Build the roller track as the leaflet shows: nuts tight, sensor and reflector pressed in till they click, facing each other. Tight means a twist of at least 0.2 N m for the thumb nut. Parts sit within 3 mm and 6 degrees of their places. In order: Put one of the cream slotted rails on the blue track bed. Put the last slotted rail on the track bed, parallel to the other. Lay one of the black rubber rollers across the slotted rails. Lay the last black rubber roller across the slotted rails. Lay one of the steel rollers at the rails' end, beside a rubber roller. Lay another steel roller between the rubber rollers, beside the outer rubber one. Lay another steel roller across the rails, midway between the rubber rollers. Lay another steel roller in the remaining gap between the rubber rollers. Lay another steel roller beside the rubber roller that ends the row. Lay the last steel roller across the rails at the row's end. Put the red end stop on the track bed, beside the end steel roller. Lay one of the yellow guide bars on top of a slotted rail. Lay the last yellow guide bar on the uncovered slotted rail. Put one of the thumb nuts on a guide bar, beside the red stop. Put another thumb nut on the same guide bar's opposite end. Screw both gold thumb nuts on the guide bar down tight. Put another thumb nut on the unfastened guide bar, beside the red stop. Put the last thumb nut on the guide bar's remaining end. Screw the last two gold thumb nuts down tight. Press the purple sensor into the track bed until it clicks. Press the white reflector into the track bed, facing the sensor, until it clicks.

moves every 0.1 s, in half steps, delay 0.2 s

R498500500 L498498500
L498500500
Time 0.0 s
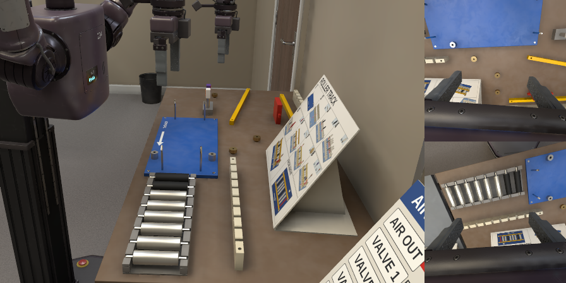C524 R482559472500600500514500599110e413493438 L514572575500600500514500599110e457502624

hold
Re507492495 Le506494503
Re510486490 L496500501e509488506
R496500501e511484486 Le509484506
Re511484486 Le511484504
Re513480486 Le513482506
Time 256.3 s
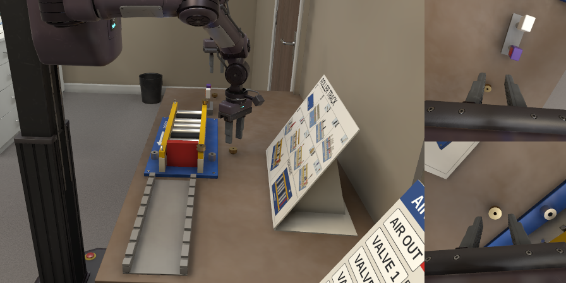C524 R525631551500600499452499413041e495519497 L512607668500600499403500476031e443517678

R496498497500400500500e502502502
R497498495500398500500e502504502
R500496498502398498500e499504506
R496502499500398500500e501504504 L496500499
R498498500500398500500e501502506
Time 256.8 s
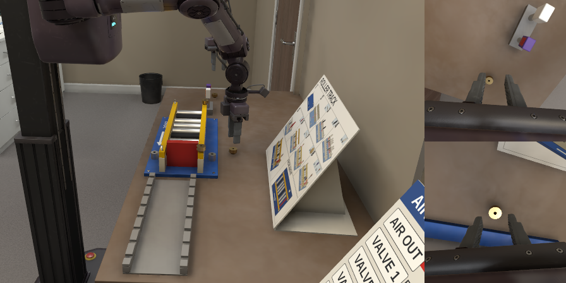C524 R525631551500600500545500411041e495518497 L513607671500600500405500469031e442516678

R498498500500400500500e499502506 Le506500499
R496500497500400500500e499506506
R496498497500398500500e499502504
R498496498500406500500e502500502
R499498496500442500500
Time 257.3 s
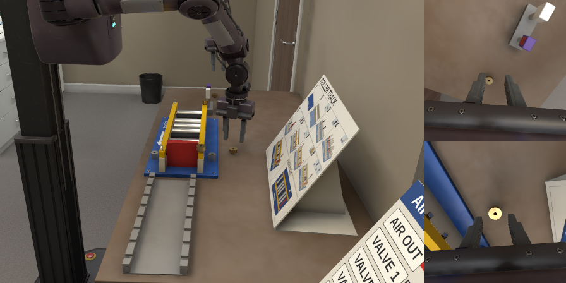C524 R524632551500600500599500487041e495518497 L513607672500600500405500469031e442518678

R498500498500480500500
hold
R498498498
hold
hold
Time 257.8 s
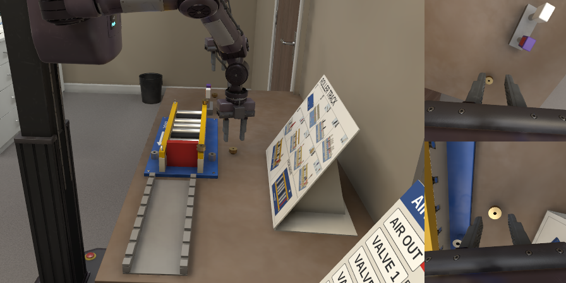C524 R525631551500600500597500523041e495517497 L513607671500600500405500469031e442517678

hold
R497498495 L496496497
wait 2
L496498497
hold
R496506499
R496522499
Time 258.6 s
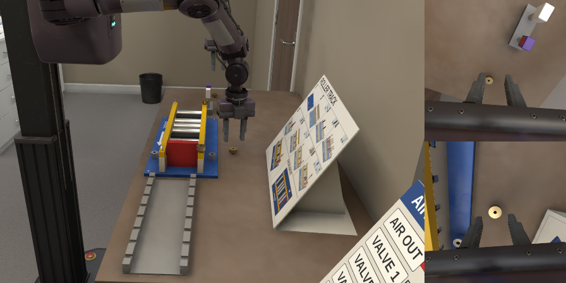C524 R525631550500600500597500523041e495517497 L513607671500600500405500469031e442517678

R496532499
R498534498e501542504
R498532498e500546500
R496528497e497534504
R498518500e498518512
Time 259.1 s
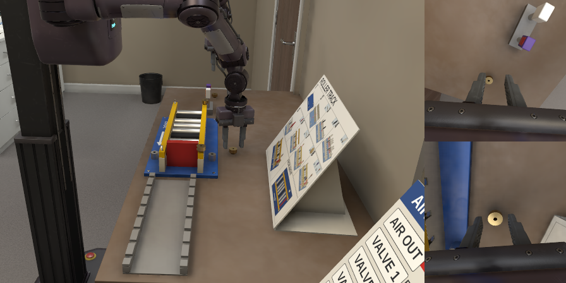C524 R524640551500600499597500523041e495525498 L513607671500600500405500469031e442518678

R496510497e498508510
hold
hold
R498498498502500500460
R498498498502500500460
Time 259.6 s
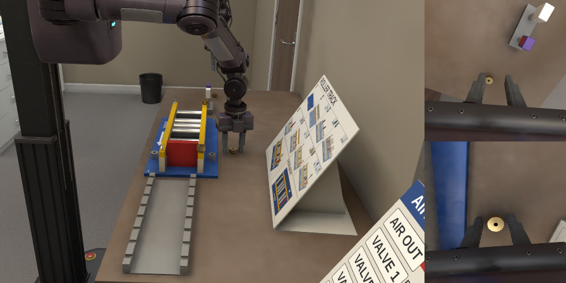C524 R524642551500600500597500523041e495527498 L513607671500600500405500469031e442517678

R498498498500500500460
R496498497500500500464
hold
hold
hold
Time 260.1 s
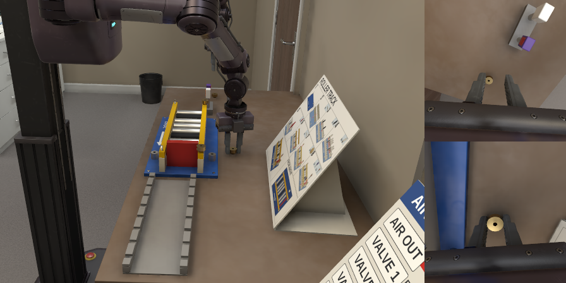C524 R524642551499600500597500523025e495527498 L513607671500600500405500469031e442517678

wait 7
R498478500 L496498497500464500500
R498454500 L496498497500430500500
R498432498 L496498497500420500500
R496418497 L498496498500418500500
R498412498 L498496498500418500500
R498416498 L498500500502424500511
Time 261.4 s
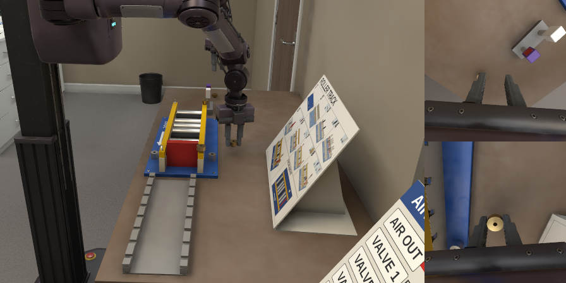C524 R524631551500600500597500523025e495518494 L513607671500600500431500428031e442518678

R498432498 L496516513502446500500
R498454500 L495532526500470500500
R496478497 L493552539500474500500
R498492498 L491564551500470498500
L490568555500470498500
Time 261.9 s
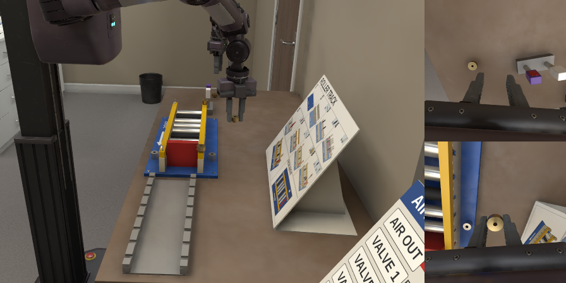C524 R524613551500600500597500523025e494509491 L513612675499600500477500403042e443520678

L491564551500470498500
L491552539500476498500
L493534527502484500500
L496514513502492500500
L498502502
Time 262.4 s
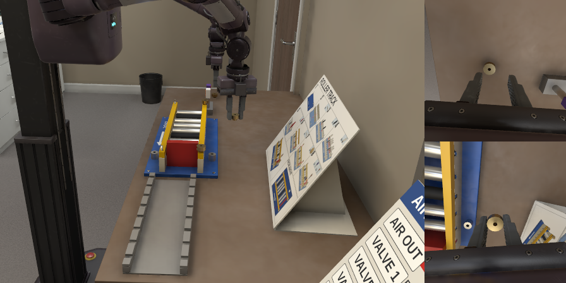C524 R524613551499600500597500523025e494509491 L511630689500600499503499400042e447524676

hold
hold
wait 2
R498498500
hold
hold
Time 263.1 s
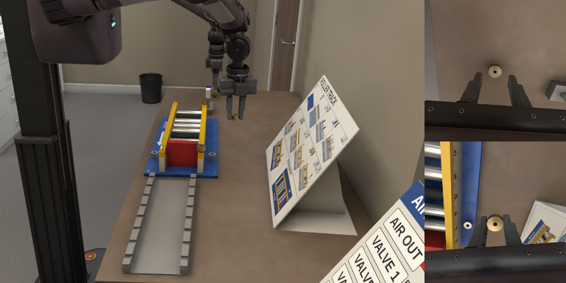C524 R524613551499600500597500523025e494509491 L511631690500600500505500400042e447524676

hold
L496512497
L494528497
L494534499
L498532498
L498530498
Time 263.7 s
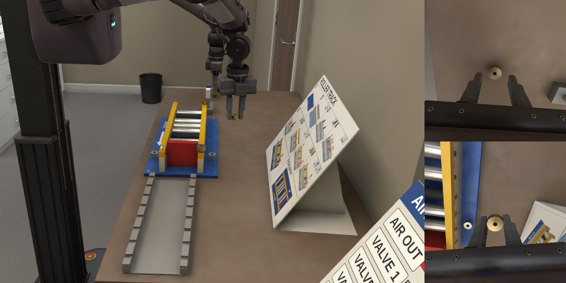C524 R524613551500600500597500523025e494509491 L510636690500600500505500400042e449526676

L496524497
L496512497
hold
hold
L498498498500500498460
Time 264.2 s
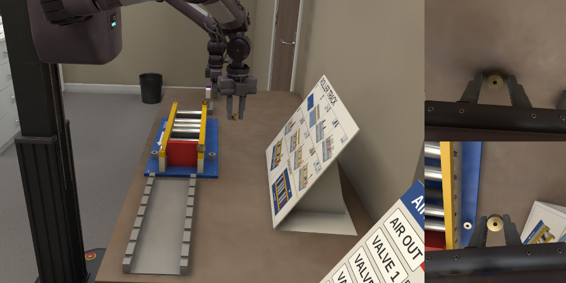C524 R524613551499600500597500523025e494509491 L510642690500600500505500400042e451528674

L498498498500500498460
L496496499500500500460
hold
L498498498500500500470
hold
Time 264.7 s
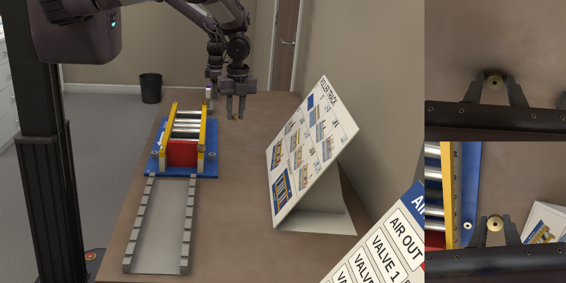C524 R524613551500600500597500523025e494509491 L510642690500600500505500400026e451528675

hold
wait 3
L498482498
L498466498
L496450499
R496498497 L496442497
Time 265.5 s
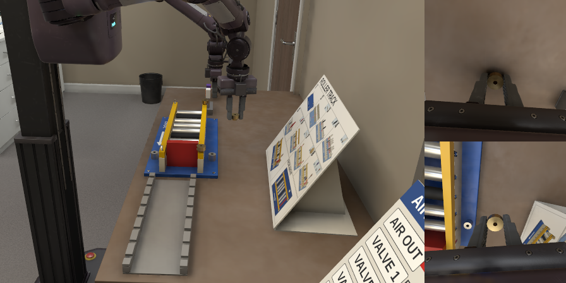C524 R525613551499600500597500523025e494509491 L511640690500600500505500400025e450527675

L496450497
L498466498
L498482498
hold
hold
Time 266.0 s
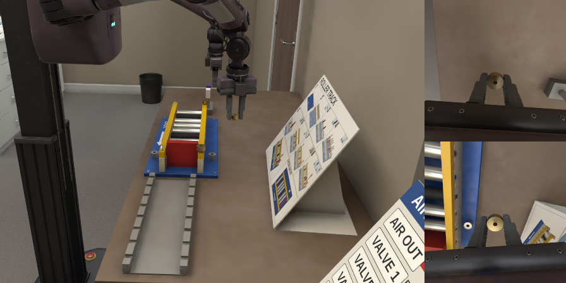C524 R524613551500600500597500523025e494509491 L510629690500600500505500400025e445524677

hold
B499499500
B492496500
R496498497 B481490500
B468483500
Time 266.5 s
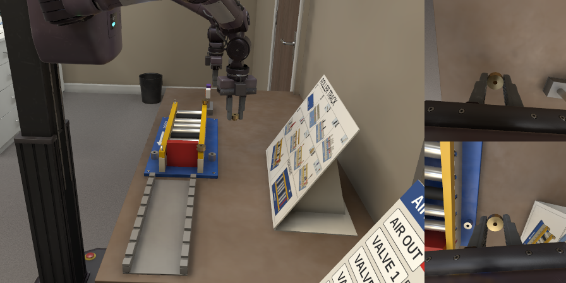C524 R524614551499600500597501523025e493509490 L510629690500600500505500400025e444524676

B458478500
B451475500
B449473500
B453474501
B460478501
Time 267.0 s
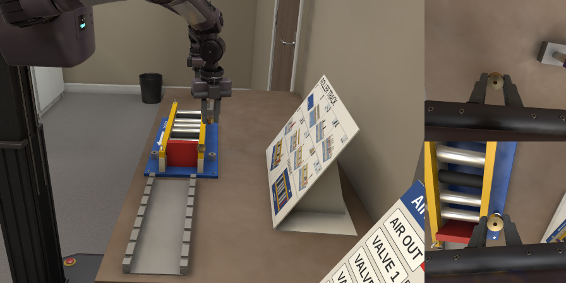C524 R499613538500600501597500523025e469509478 L485628677501600500505500400025e420524665

B470484500
B482491500
hold
hold
hold
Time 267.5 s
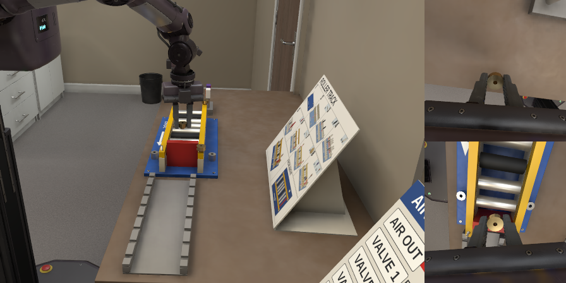C524 R485613531500600501597500523025e455509472 L471628670500600500505500400025e407524657

hold
R491494492500500498500
hold
hold
hold
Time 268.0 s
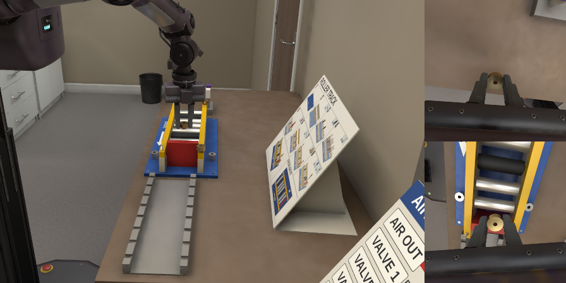C524 R486613531500600500597500523025e456509471 L472628671500600500505500400025e406524657

hold
R483502481500496500500 L499492473
R463504457500492500500 L498482443500498500500
R448508438502488500500 L497474416500496500500
R442512428502484500500 L498472400500496500500
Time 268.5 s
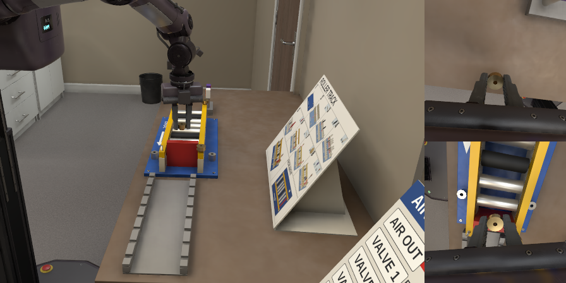C524 R483614527500600500597500526025e455508467 L472627665500600500506500400025e405523658

R452516440500486500500 L501472396500496500500
R468518462500492500500 L503474397500496500500
R485512483 L502476399500494500500
Re500504498 L500476398e535490488
L501476396500496500500e544488482
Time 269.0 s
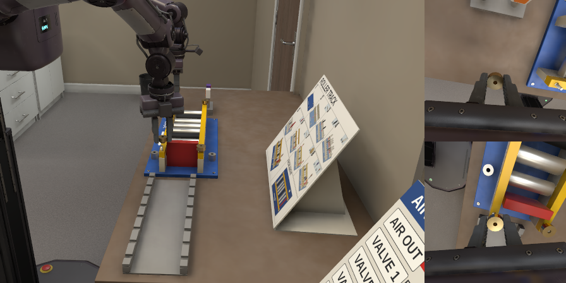C524 R472618515500600501594500535025e453508454 L473620634500600500511500401025e407523657

R496498497 L500478400500496500500
L500492421498496500500
L500506447
L498508475
L497504493500500500500
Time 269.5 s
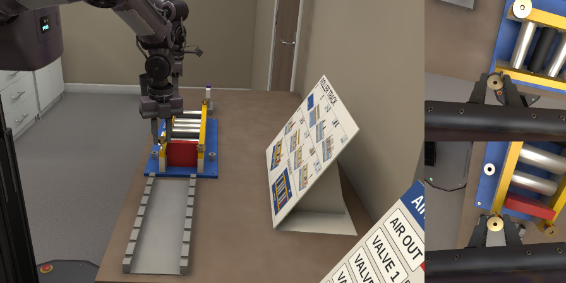C524 R472618514500600501594500535025e453508454 L473617615500600500514500401025e416521653

hold
hold
R496502497 L498500498
R496508497 L498502498
R498510498 L498506498
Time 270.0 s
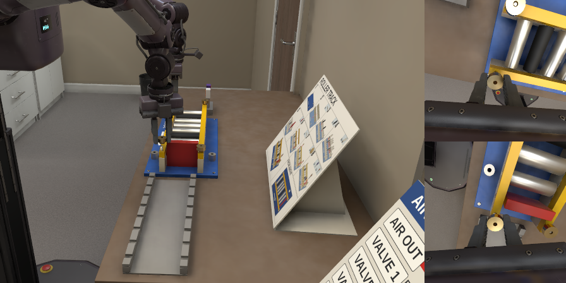C524 R472618515500600501594500535025e453508455 L473618614500600500514500401025e417521653

R498510498500498500500 L498508498
R498514498 L496512497
R498518498 L498516500
L498514500
R498502498
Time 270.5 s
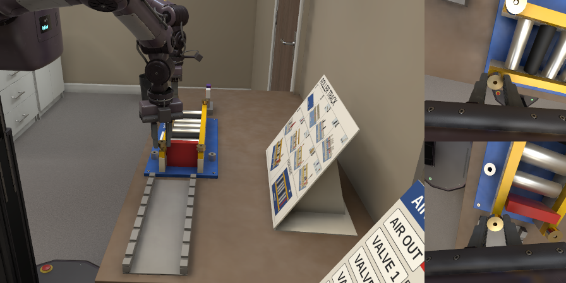C524 R472622515500600501593500536025e454511456 L473622614500600500514500401025e418522653

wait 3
L500498498
hold
L500498500
hold
hold
R498502498500542500500 L500498500500540500500
R498502498500582500500 L500498500500582500500
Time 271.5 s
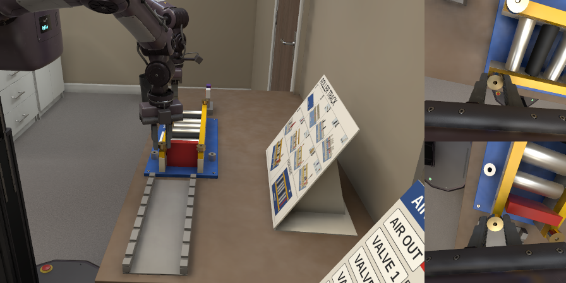C524 R472622515500600501593500536025e454511456 L473622614500600500514500401025e418523653

R498502498500596500500 L502500500500594498500e507488495
R498502498500596500500 L500500498500596498500
R498502498500596500500 L500500498500598500500
R500502498500596500500 L500500498500596500500
R500502498500596502500 L500500498500596498500
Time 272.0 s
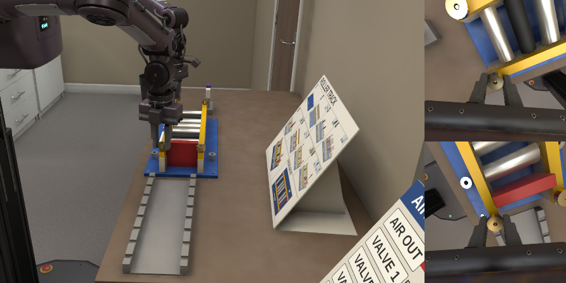C524 R472623515500600501589500453025e454518452 L473622614500600500435500424025e419521652

R500502498500596502500e501520496 L500500498500598500500
R500502498500598500500 L500500498500596500500e509490494
R500502498500590500500 L500500498500588498500
R500502498500556500500 L500500498500554500500
L498500498500520500500
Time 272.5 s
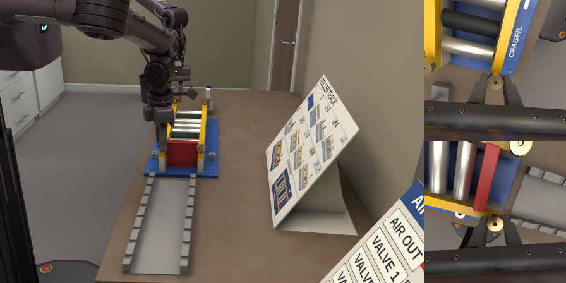C524 R472623515500600501519501402025e453524450 L473622614500600500400500503025e419519652

hold
hold
R501502496500500500510 L498500498500498500510
R501502496500500500507 L498500498500498500507
hold
hold
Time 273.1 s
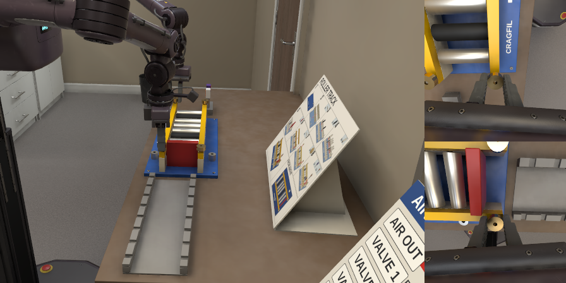C524 R472623515499600501510501401025e453525449 L473622614500600500401500512025e419519651

hold
hold
R496496499
R496490499 L496496499
R496484499 L498496498
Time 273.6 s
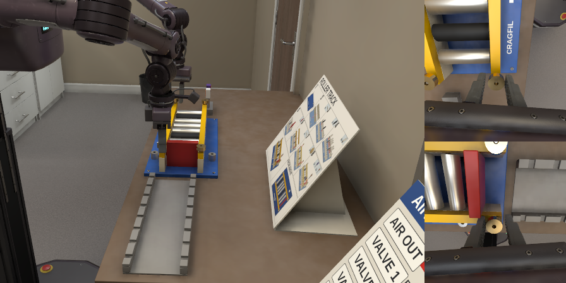C524 R472623514499600500510500401032e453525449 L473623614500600500401500512032e419519652

R496484499
R498486498500494500500 L500498498500494500500
R498490498500458500500 L498498500500458500500
R498496498500420500500 L496498499500418500500
R498498500500404500500 L496498497502400500500e507502497
